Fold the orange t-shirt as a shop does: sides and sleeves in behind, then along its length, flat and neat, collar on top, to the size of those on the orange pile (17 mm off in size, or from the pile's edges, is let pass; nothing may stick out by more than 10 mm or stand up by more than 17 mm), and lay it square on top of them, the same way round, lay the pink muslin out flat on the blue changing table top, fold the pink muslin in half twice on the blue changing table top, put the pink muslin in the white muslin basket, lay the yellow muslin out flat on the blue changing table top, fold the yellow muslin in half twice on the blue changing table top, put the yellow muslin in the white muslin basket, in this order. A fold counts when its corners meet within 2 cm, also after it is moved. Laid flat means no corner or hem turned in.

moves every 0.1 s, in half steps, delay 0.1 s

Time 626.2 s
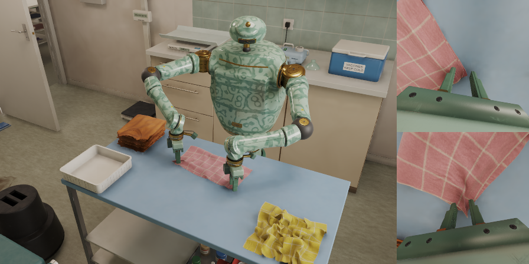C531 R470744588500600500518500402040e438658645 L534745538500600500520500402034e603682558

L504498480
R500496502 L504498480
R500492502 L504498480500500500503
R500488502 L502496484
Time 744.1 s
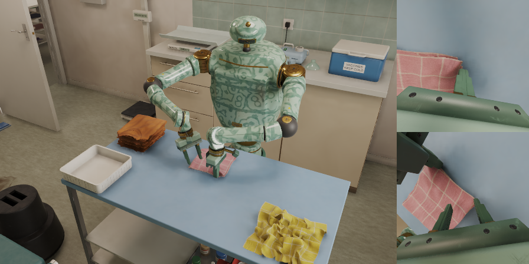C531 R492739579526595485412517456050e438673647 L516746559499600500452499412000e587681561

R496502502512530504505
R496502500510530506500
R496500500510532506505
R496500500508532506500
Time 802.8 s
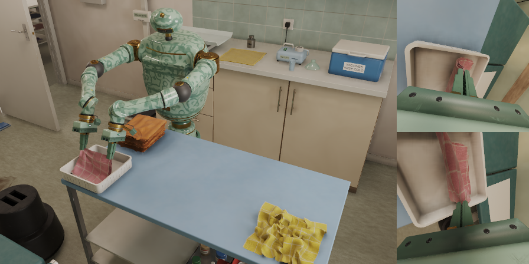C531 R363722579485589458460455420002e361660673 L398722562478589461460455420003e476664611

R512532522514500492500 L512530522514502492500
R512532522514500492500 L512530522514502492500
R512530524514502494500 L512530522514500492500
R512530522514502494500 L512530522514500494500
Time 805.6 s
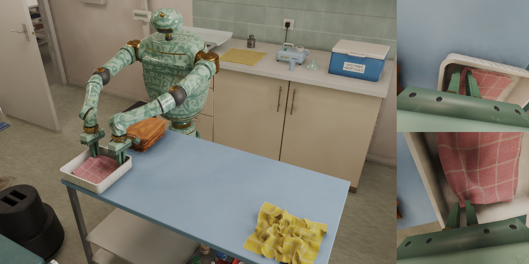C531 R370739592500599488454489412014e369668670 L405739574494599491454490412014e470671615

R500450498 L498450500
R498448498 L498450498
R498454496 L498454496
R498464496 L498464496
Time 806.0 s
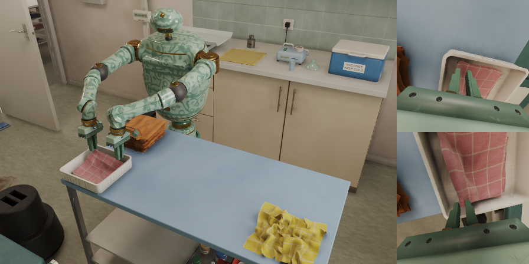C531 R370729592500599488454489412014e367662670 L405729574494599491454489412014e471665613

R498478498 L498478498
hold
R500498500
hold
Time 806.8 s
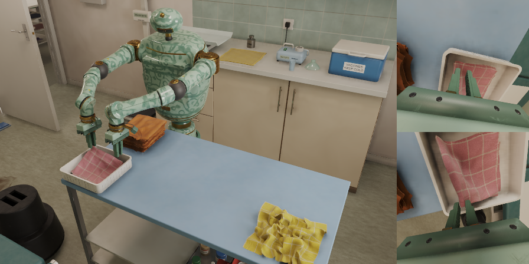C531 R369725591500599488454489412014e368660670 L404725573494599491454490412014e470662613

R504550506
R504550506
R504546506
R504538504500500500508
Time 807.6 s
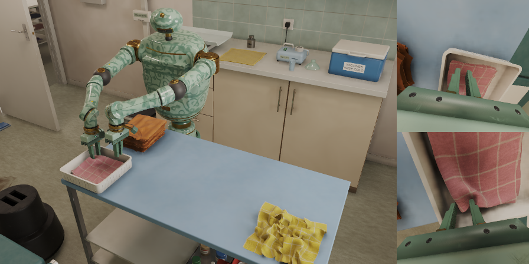C531 R370741593500599488454489412030e370669670 L404725573494599491454490412014e470662613

hold
R502496500
R500488500
R500478498
R498466498
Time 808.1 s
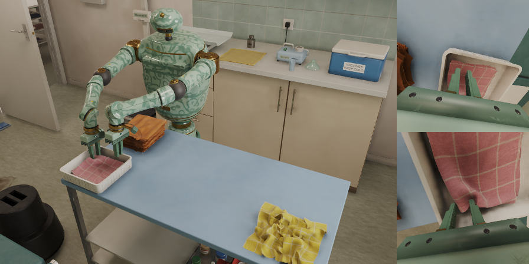C531 R370741592500599488454489412030e370668669 L404725573494599492454490412014e470662613

R498456498
R496450496
R496450494
R496456492
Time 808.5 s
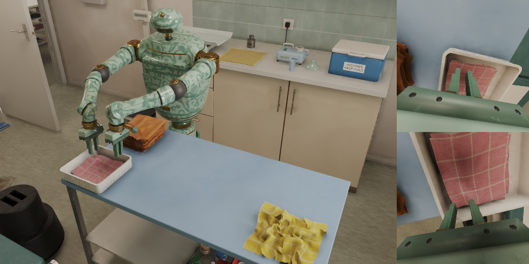C531 R370731591500599488454489412030e369662669 L404725573494599491454490412014e470662613

R496466492
R498480494
hold
hold
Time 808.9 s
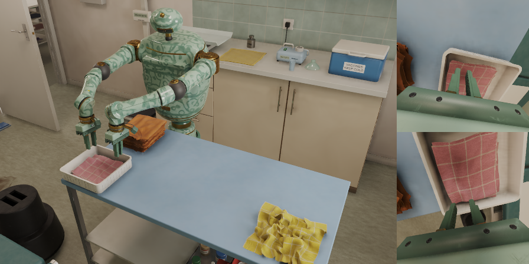C531 R369725590500599488454489412030e371660668 L404725573494599491454490412014e470662613

hold
hold
R500498502 L500496500
Re486504502 Le504502492
Re478508502 Le510506486
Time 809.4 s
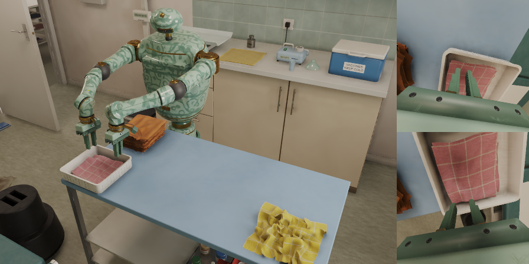C531 R369725590500599488454489412030e371660668 L404725573494599491454490412014e470662614

R500498500e476508502 Le512510482
Re476506502 L502496500e512508482
R502496502e474510500 Le512512480
R502496502e474510500 L502496502e512514480
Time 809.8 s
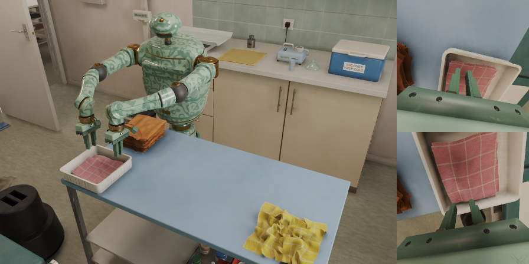C531 R369725590500599488454489412030e366662668 L404725573494599491454489412014e472664610

Re474512500 Le510516480
Re474512500 Le508516480
Re474516498 Le508518478
Re476516498 Le508518480
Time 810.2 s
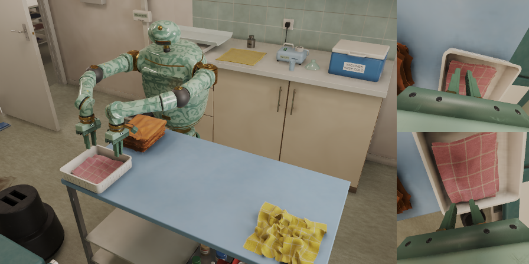C531 R369725590499599488454489412030e361665668 L404725573494599491454489412014e475668606

Re478516498 Le506518480
Re480516498 Le504518482
R502498502e482516498 Le504516484
Re486514498 Le504516486
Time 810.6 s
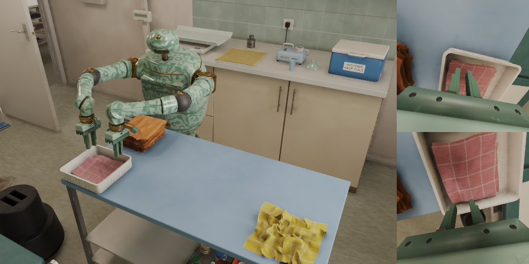C531 R369725590500599488454489412030e356668668 L404725573494599491454489412014e476672601

R502500502e488514496 Le502514488
Re490512498 L500500502e502512490
R500502502e492512498 L502502502e500512492
Re494508498 Le500508494
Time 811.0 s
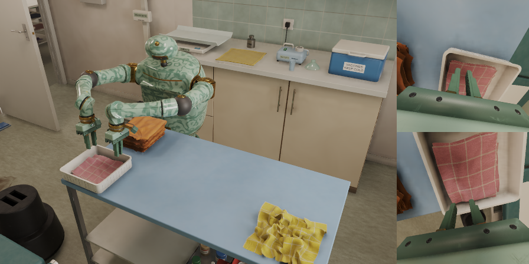C531 R369725590500599488454489412030e352672667 L404725573494599491454489412014e477675598

Re496506498 L500500500e500506496
hold
L500500502
hold
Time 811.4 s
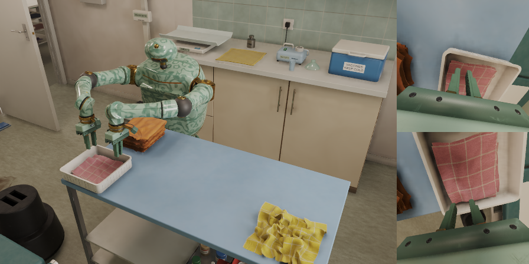C531 R369725590500599488454489412030e352672667 L404725573494599491454489412014e477676598

hold
hold
R496498500500506500503 L496502496498500500500
R494494500498512500507 L492500492496500502497
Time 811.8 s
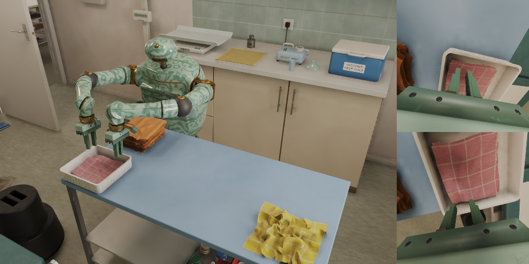C531 R369725590500599488454489412030e352672667 L404725573494599491454489412014e477676598

R492490500496518500500 L490500488494502504500
R490490500496520500505 L490500486492502504500
R488490500496522500500 L488500486490500504500
R486490500496522500506 L486500486490500504500
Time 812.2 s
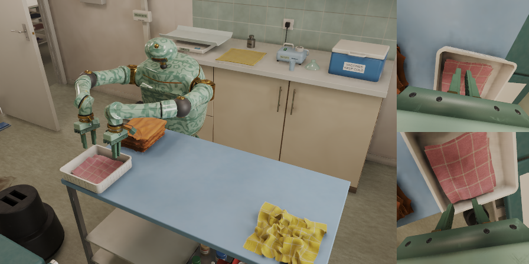C531 R366723589498599486441487420042e351671668 L402726570491599486454483413011e476676598

R486490500496524500500 L484500484490500504500
R486490498496526500506 L482500482490500504497
R486490496496528502500 L482500480490500506500
R486490496496530502506 L482502480488500506500
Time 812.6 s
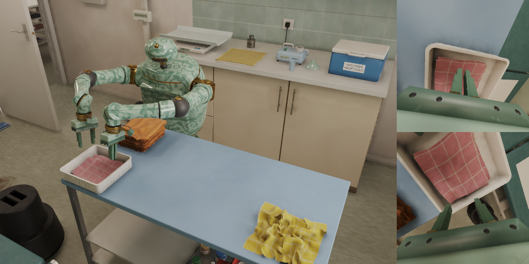C531 R363721589494598483427485434054e350671669 L398726566488597479454476414006e473677599

R490494494496530500500 L482502480486502506500
R488496494494530500507 L480502480488502506500
R490498492492532498500 L478502480488500506500
R490498490492532496507 L478504478488500506503
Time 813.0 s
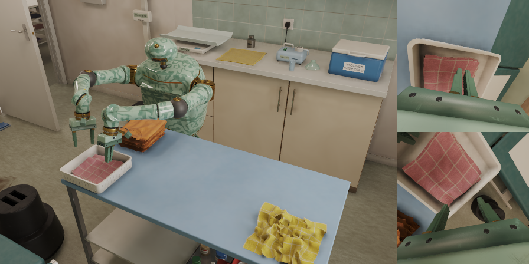C531 R361720587491598482415482450067e351671669 L394726562484595472455468417006e472678599

R490500490492532494500 L478504478490500506503
R492500490490532494506 L476506478490500506493
R492500492490534494500 L476508478490500506500
R492502492492534494507 L476508480490500506500
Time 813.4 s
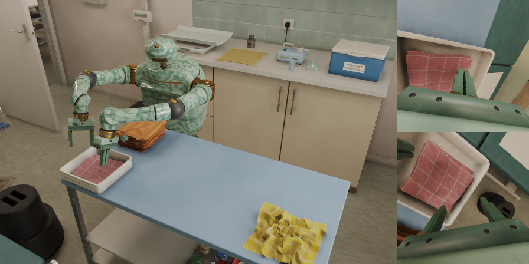C531 R359720585490597477405484473080e350672669 L389728557481591465456460420000e468680601

R490502490492532494500 L478508480490500506500
R490502488490532496506 L476510480488500506500
R490502490490532496500 L478512482490500506500
R492502490492530494505 L480512482490500504500
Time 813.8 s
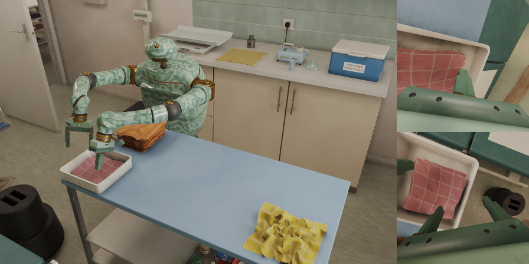C531 R357721583488596474401487498093e350673668 L384730552477588458458452423000e464683603

R490502488492530494500 L484510484490500504500
R490504486492528496506 L486512486492500506500
R490504486492528496500 L488514486494500504500
R490504486492526496503 L488514488496500502500
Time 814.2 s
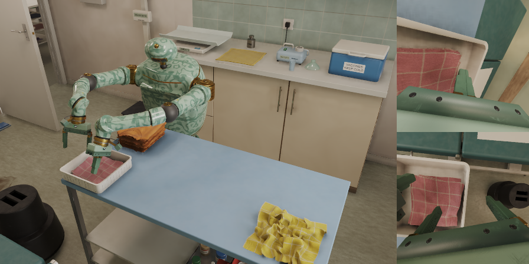C531 R355722580485595471403491520104e351675667 L380733549474584453459446426000e461687604

R488506486492524496500 L490514490496500502500
R488508484490522496500 L492516492
R488512480490518498500 L494516492498500502500
R488516476490516498503 L492516494498500502500
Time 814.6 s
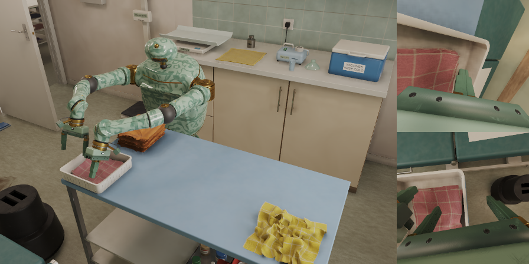C531 R352724575483593467408497539107e352678665 L378737546473583451460444427000e457690607

R488518476492516498500 L494514494
R488516480492514498500 L496512494498500500500
R494508488 L498506498
hold
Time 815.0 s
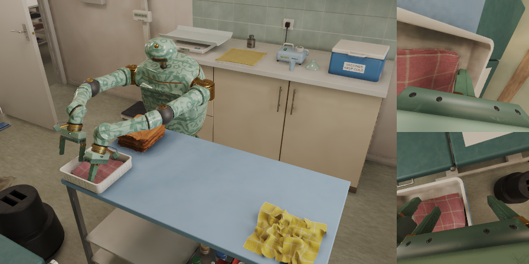C531 R349728571481592465412500547110e355681663 L377740545473582450460443428000e454692609

hold
hold
L502502500498498502500
L502506498
L502508500
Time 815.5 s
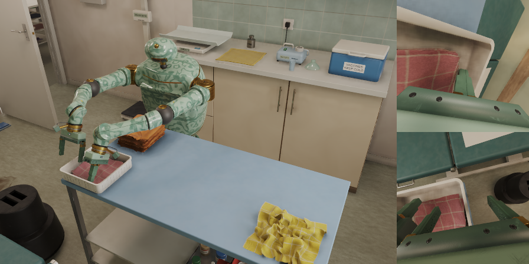C531 R349728571481592464412500547110e355681663 L377740545473582450461443428000e455692609

L500506502
hold
hold
hold
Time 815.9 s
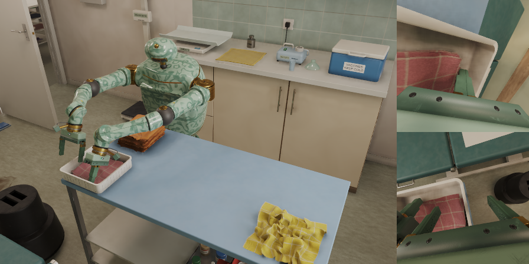C531 R349728571481592464412500547110e355681663 L377742545473582449461442428000e455693609

L500500500
L500502500
L500504502
L502504502
L502504502
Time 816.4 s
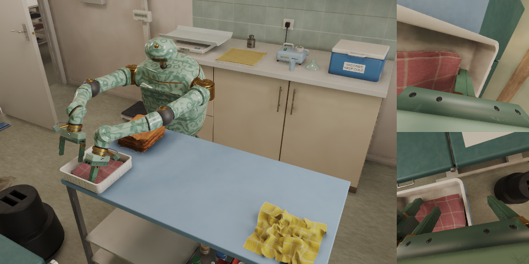C531 R349728571481592464412500547110e355681663 L377743545473582449461442428000e455694609

L502504500
L500504500
L500506502
hold
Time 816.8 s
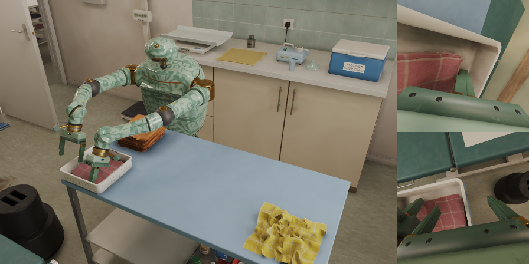C531 R349728571481592464412500547110e355681663 L377744544473582449461442428000e455694609

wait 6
L500504502
hold
hold
L502504500
L504504500
L506504498
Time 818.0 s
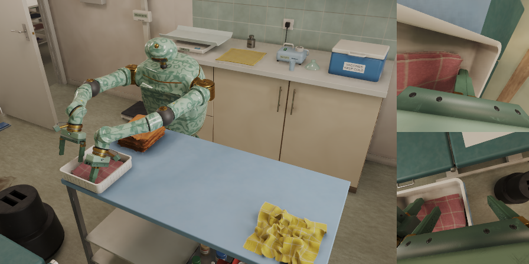C531 R349728571481591464412500547110e355681663 L377744544472581449461442428000e455694608

L506506498
L508506496
L512504496
L512506494
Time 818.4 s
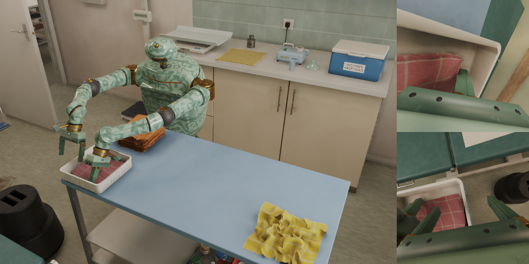C531 R349728571481591464412500547110e355681663 L378744544472581449461442429000e456694608

L512506494
L512506494
L512506494
L512506494
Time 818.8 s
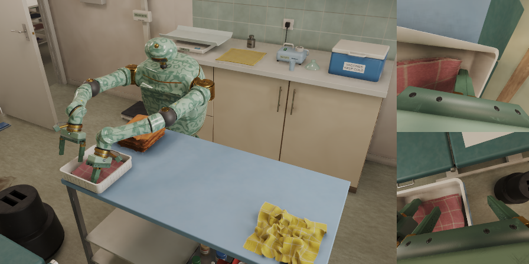C531 R349728571481591464412500547110e355681663 L380744543472581449461442429000e458694606

L512506494
L512506494
L512506496
hold
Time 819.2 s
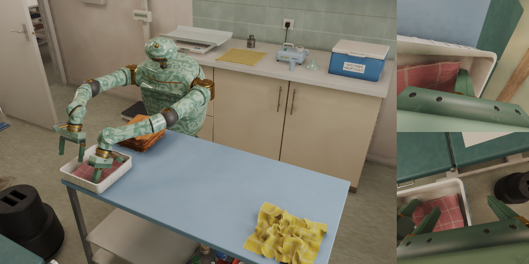C531 R349728571481591464412500547110e355681663 L381744542472581449461442429000e460694605

L506506498
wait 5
L506508498
hold
hold
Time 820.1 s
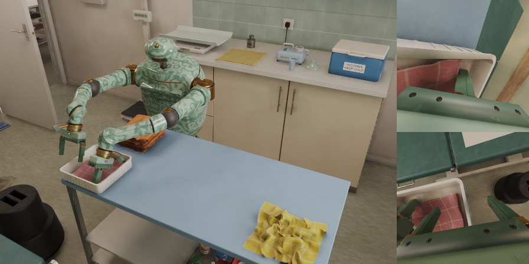C531 R349728571481591464412500547110e355681663 L382744542472581449461442429000e461694605

R498506492498502500500
R494512484496502502500
R492518478496500504500
R492522478496500504500
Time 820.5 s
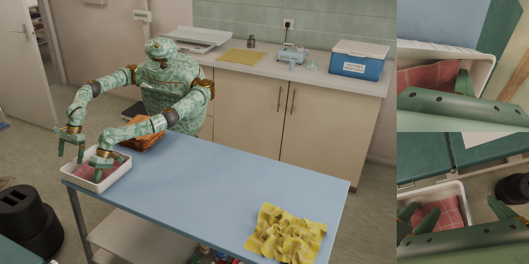C531 R348730569480591463412500548110e356682662 L382744542472581449461442429000e461694605

R492528480496500502500 L504510498
R494532482494500502500 L504508498
R496534486
R498534490
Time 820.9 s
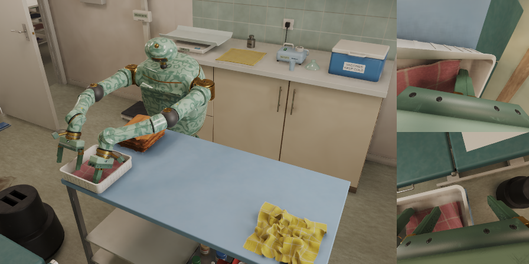C531 R347736565479589460412501548110e360687660 L382744542472581449461442429000e460694605

R498528494
R500522496
R500512498
hold
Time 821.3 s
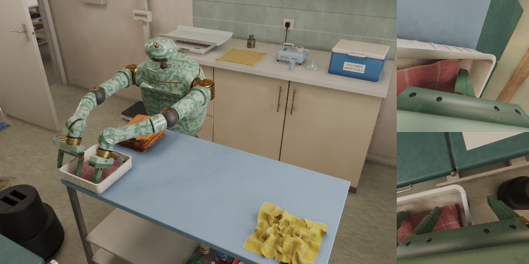C531 R347741564479589460412501548110e362690658 L382744542472581449461442429000e460694605

hold
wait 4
R500500498
hold
hold
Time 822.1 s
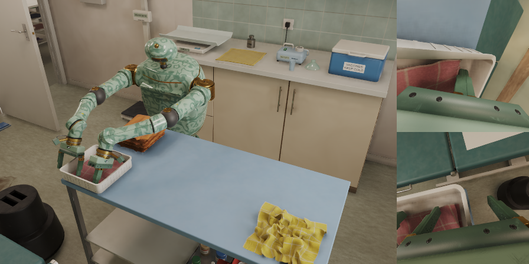C531 R346742564479589460412500548110e363691658 L382744542472581449461442429000e460694605

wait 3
R500502500
R500504500
R500504500
R500504500
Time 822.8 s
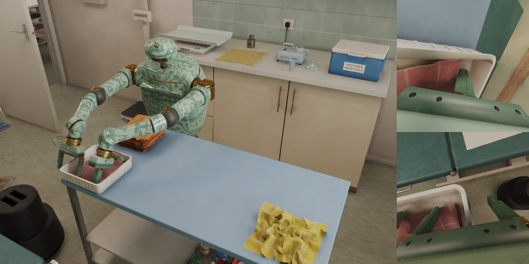C531 R347742564479589460412500548110e363691658 L382744542472581449461442429000e460694605

hold
R500504498
hold
R502504500
